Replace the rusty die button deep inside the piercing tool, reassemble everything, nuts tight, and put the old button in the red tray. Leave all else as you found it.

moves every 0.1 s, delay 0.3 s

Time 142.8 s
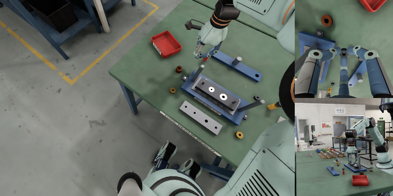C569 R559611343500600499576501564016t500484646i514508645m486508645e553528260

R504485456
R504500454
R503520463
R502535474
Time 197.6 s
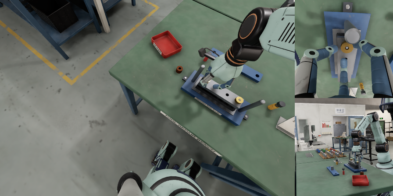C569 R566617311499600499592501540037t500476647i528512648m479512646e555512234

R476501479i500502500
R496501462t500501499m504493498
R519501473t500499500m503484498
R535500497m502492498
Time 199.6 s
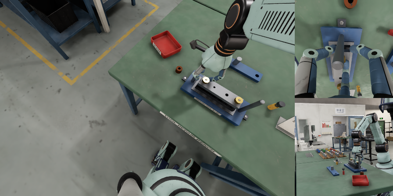C569 R557617317500600499592500540040t500475646i521512646m477525648e553515240

R527501522i489501498m500497499
R507501534i484506498m499500500
R479500526i494502499m499502500
R464501511t500512497i499502500
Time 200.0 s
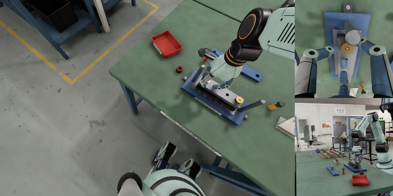C569 R566617311499600499592501540037t500475647i530509647m479511646e555512234

R476501481t500507498
R496500462t500501499m504493499
R519500472m503485499
R534500495t500499500m502492499
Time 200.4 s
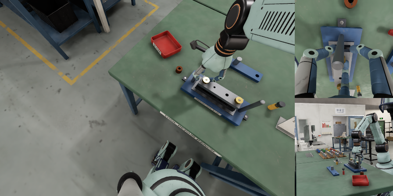C569 R558617317500600499592500540040t500475647i521512646m476525647e553515240

R519501510i490502499m500497500
R496501515i484506499m499499500
R487500511i491503499
Ri497502499
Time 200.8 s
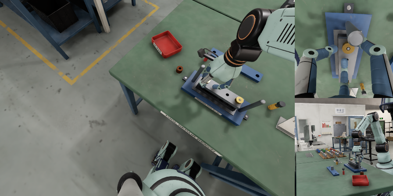C569 R565617310499600500592501540039t500475646i533508647m479513646e555512233

R500500500i500502500
hold
hold
hold
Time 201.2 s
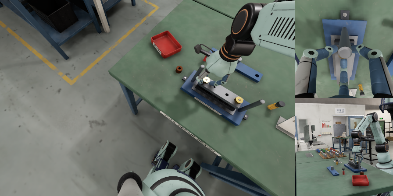C569 R562617314499600499592501539033t500475646i520512646m479512646e554514237

R500500500500496500500
R500500500500477500500
R500500500500461500500
R500500500500470500500
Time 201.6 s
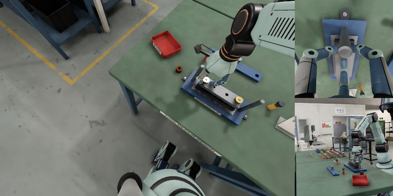C569 R562617314499600499592501540033t500475646i521513646m479512646e554514237

hold
R500500500500498500500
Rt500504500i497498500m504498500
hold
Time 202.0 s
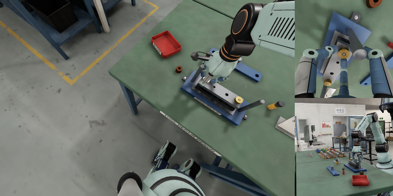C569 R562617314499600499569501573034t500475646i521513646m479512646e554514237

Rt500504500i496498500
Ri499499500m501499500
Rt500505498i493496497m507496497
Rt500512495i485491492m516491492
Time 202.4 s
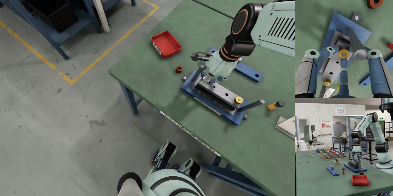C569 R562617314499600499568501573026t500479646i518511646m482511646e554514237

R500500500500503500500t500510496i487492494m513492494
R500500500500517500500t500511495i486491492m515491492
R500500500500532500500t500513494i483490490m517490490
R500500501500539500500t500515492i479490488m518488488
R500500501500541500500t500518491i475491486m519485487
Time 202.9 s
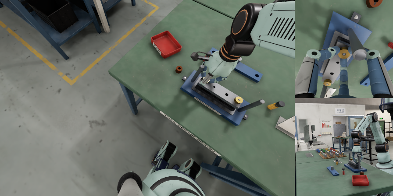C569 R562617313499600499572501569022t500481646i517509646m484509646e554514237

R500499500500540500500t500516492i477495488m516483488
R500499500500537500500t500517492i475498488m516480487
R501499500500523500500t500518490i472499486m516476485
R501499500500509500500t500519490i470501485m515473484
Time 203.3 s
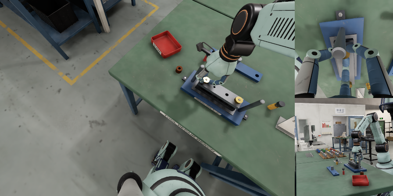C569 R562617314499600499599501511020t500482645i518502644m489515645e554514237

Rt500518490i471503486m513472485
Rt501517491i471505487m512471485
Rt500513494i478501490m512479489
Rt500505498i493500497m504494497
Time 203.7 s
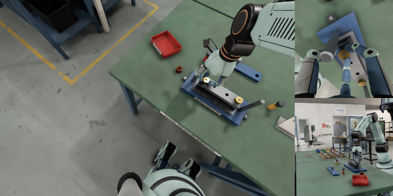C569 R562617314499600499600501491020t500482645i518501644m490515645e554514237

Rt500499500i501500500m500501500
Rt500497500i503502500m498502500
Rt500496500i503503500m496502500
hold
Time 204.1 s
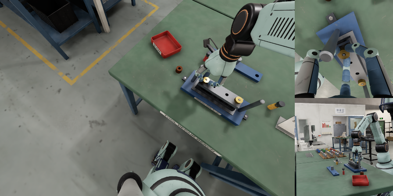C569 R562617314499600499600501491021t500481646i519501644m489515645e554514237

hold
Rt500499500i501503501m496500501
R500498500500499500500t500498501i498508502m494494502
R500485500500492500500t500502500i494505500m499491500
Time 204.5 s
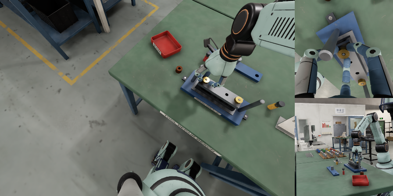C569 R562617314499600499600501490029t500477646i522503644m486518645e554514237

R500470500500485500500t500499501i499506501m496496501
R500460501500482500500t500500501
R502460506500481500500i502502501m498501501
R507474523500481500500
R513492540500482500500
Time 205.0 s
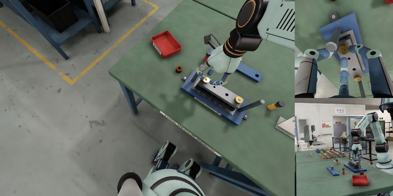C569 R562610314499600499600501502027t500478646i518510645m482511646e554512234

R516502548499481500500
R516505548500481500500
R516509546501481500500
R515515545501481500500
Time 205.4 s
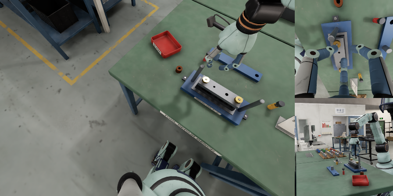C569 R566599326499600499594501534031t500476647i520511646m480512647e555518245

R513525539501482499500
R511532532501482499500
R507532520501481500500
R504530510501482500500
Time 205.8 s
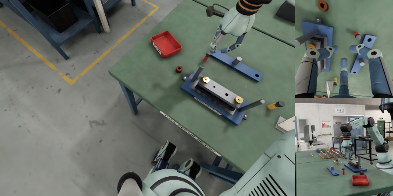C569 R572604346499600499580502559031t500476647i520511646m480512647e558532263

R501517503501489500500
R500506500
hold
hold
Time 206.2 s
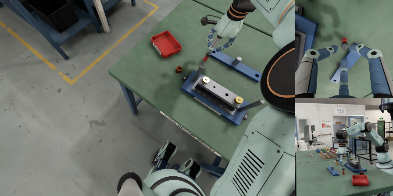C569 R575618353499600499562502578031t500476647i520511646m480512647e560540269

R499512500
R499524500
R500525501
R500518501
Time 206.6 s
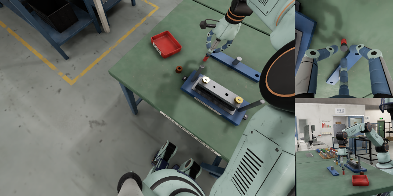C569 R575618353499600499561501579031t500476647i520511646m480512647e560539269

R500513500
R500508500
R500504500
hold
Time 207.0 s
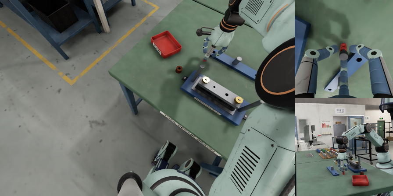C569 R575627353499600499561501579031t500476647i520511646m480512647e560542271

hold
Rt500506499i496498500m505497499
Rm505497499
Rt500506500i496498500m504497500
Rt500505500i496498500m503498500
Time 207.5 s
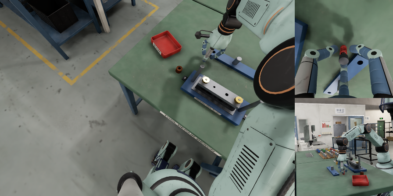C569 R575630353499600499561501579031t500476647i520511646m480512647e560542271

Ri496498500m503498500
Rt500501500i498499500m501499500
Rt500503498i496497498m504497498
Rt500507497i492495496m508495496
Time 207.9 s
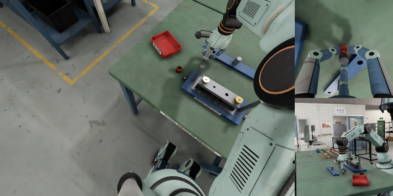C569 R575630353499600499561501579020t500483647i516509647m484509646e560542271

Rt500509496i489494494m511494494
Rm510495495
R500498500
R500494500
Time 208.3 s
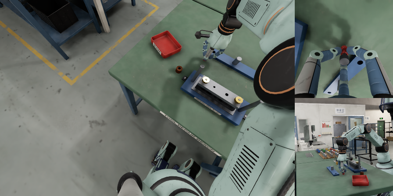C569 R575630353499600499561501579014t500486646i513507646m487507646e560542271

R500490500
R500485499
R500486500
hold
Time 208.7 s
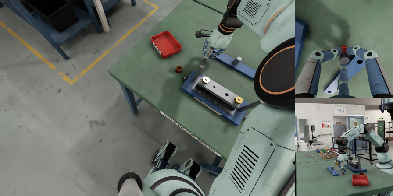C569 R575628353499600499561501579012t500487645i513508646m488507645e560542271

hold
R500500500
hold
R500492498
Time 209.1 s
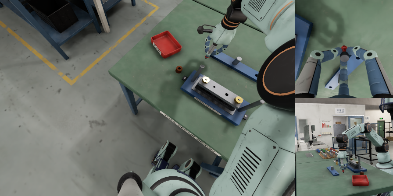C569 R575624353499600499561501579012t500487645i513508646m488507645e560541270

R499479495
R498470486
R497469473
R496474463499500499500
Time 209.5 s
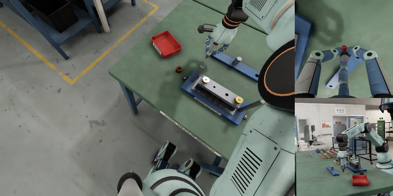C569 R575619352499600499561501579012t500487645i513508646m488507645e560539268

R496483457
R495490453
R495496452
R495498452
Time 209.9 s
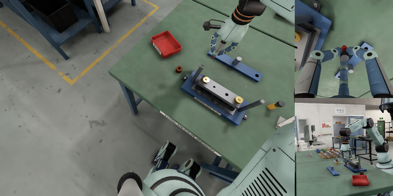C569 R573609340500600499561501579012t500487645i513508646m488507645e559529259

R495499452
R496501457
R497504466
R498505479
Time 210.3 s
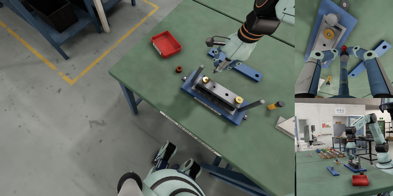C569 R571608319500600499561500579012t500487645i513508646m488507645e556516241

R499503491
hold
Ri491494495m510497496
hold
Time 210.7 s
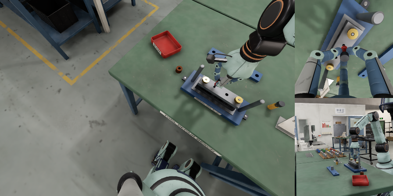C569 R570609307500600499561501579012t500487645i513508646m488507645e555511229

hold
hold
hold
R500501500501500500500
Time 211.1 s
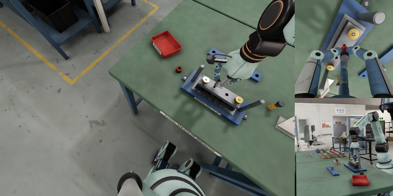C569 R570609307500600499561501579012t500487645i513507646m488508646e555510229

R501502500501500501500i490495495m509495495
R501503500
R501504500
R500503501
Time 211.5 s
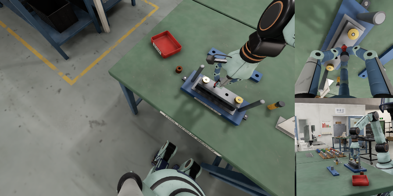C569 R570609307500600499561501579012t500487645i513507646m488508646e555510229

R498501501
R498501499
R499501497
R501501497
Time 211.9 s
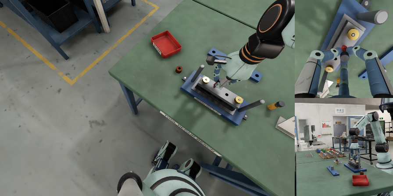C569 R570611307499600499561501579012t500487645i513507646m488507646e555511230

R503501499
R503501501
R502501503
R499501503
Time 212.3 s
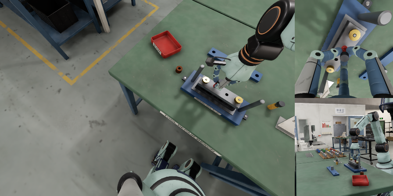C569 R570611306499600499561501579012t500487646i513507646m488507646e555511229

R496501502
R496500499
R498501496
R501501496
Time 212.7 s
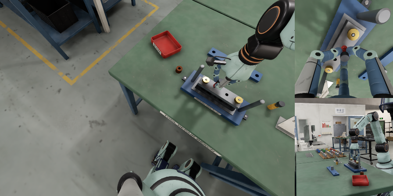C569 R570612307499600499561501579012t500487646i513507646m488507646e555511231

R504501498
R502501500
R499501502
R499501502
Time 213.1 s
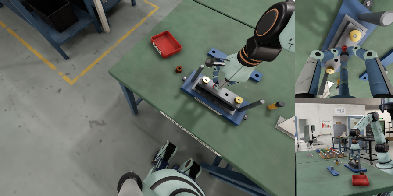C569 R570612306499600499561501579012t500487646i513507646m488507645e555511230

R500502501
hold
hold
hold
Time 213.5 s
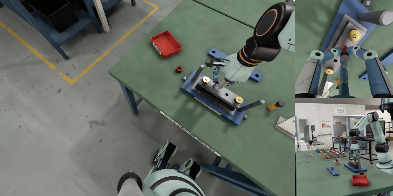C569 R570613307499600499561501579012t500487646i513507646m488507645e555511230

R500500500t500503499i495498498m504497498
Rt500499500i499500500m501500500
Rt500498500i502501500m498501500
Rt500496500i504502500m497502500
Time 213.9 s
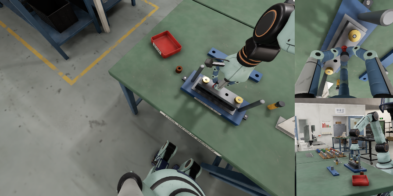C569 R570613307499600499561501579012t500487646i513507646m488507645e555511231

Rt500492500i506504500m494504500
Ri506504500m493504500
Ri504502501m495503501
hold
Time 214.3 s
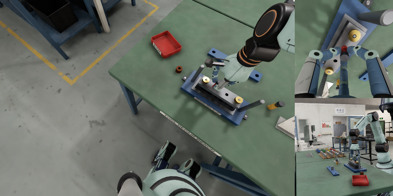C569 R570613307499600499561501579018t500484646i516509646m486508646e555511230

R500492500t500497501i502501501m497502501
R500477500m498501500
R505467498i501501500
R515466496t500499500
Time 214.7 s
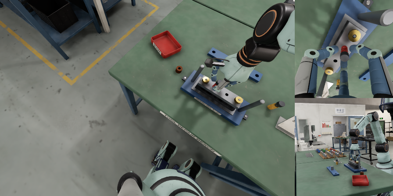C569 R570613306499600499561501579030t500477646i521511647m480512646e555511230

R528474493
R541487490
R547497488
R549500487
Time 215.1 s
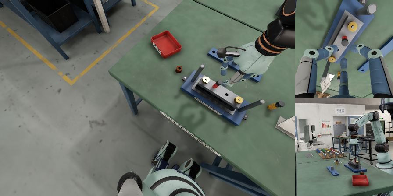C569 R575599305499600500561501579034t500475647i522512647m478513646e554509226

R550501487
R549501488
R548501488
R549503488499500498500
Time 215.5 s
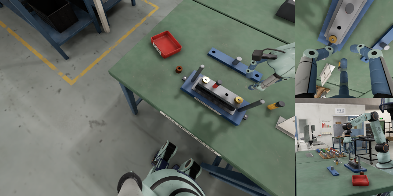C569 R596598300498600500561501579034t500475647i522512647m478513646e557510226

R548507488
R547512488
R543521489
R537530491
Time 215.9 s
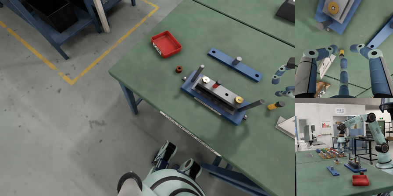C569 R620599294499600499561501579034t500475647i522512647m478513646e566514230

R526534494
R513533497
R505525498
R501511499
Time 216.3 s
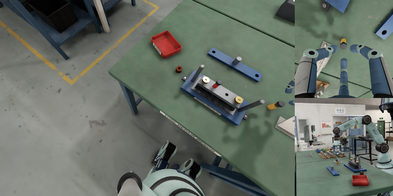C569 R635609290499600499561501579034t500475647i522512647m478513646e573518234

R500502500
hold
hold
hold
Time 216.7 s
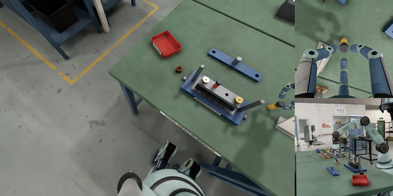C569 R637618290500600499561501579034t500475647i522512647m478513646e577521236

R500512500
R500523501
R500524501
R500520500
R500514500
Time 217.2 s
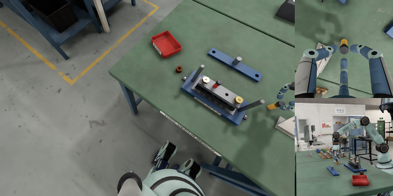C569 R637621290500600499561501579034t500475647i522512647m478513646e578521237

R500508500
R500504500
hold
R500500500
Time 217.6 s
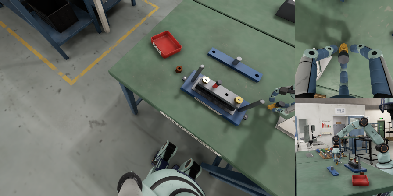C569 R637629290500600499561501579034t500475647i522512647m478513646e580524239

Rt500505500i495497500m505497500
Rm509495500
Rt500505500i495497500m506497500
Rt500505500i495497500m504497500
Rt500505500i496498500m503498500
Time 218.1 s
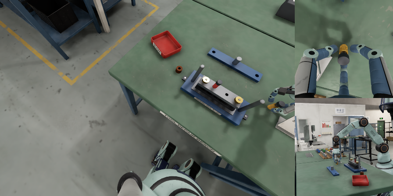C569 R637629290500600499561501579033t500476647i521512647m479512646e580524239

Rt500503499i495497498m504497499
Rt500506497i492495495m509495496
Rt500508495i488493493m512493493
R500499500i489494494
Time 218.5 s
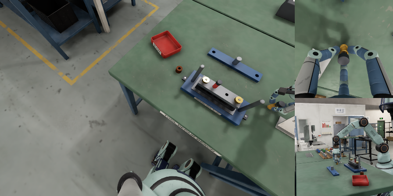C569 R637629290500600499561501579019t500482647i515509647m485509647e580524239

R500496500t500508497
R500492500m510495495
R500487500
R500484500i490494495
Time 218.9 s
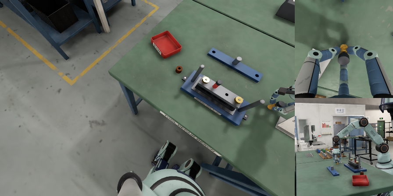C569 R637629290500600499561501579016t500483646i514508646m487507646e580524239

R500489500
hold
hold
R497485501
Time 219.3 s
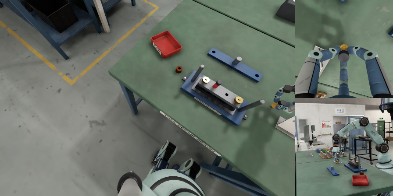C569 R637624290500600499561501579016t500483646i514508646m487507646e579522238

R492470501
R481465502
R470465504
R461473506
